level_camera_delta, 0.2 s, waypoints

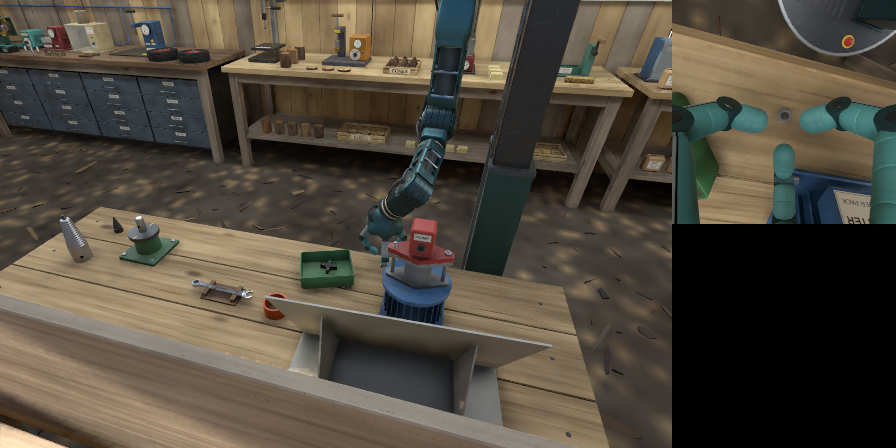R 124 662 809, 1 100 1, 85 0 -53, 30, tips 0 -23 137, 20 12 137, -20 11 136. Base. Camera 692, -1 56 83, 100 1 0

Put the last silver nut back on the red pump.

R498519498500528501500t500500501i499500500m500500500 B499500500
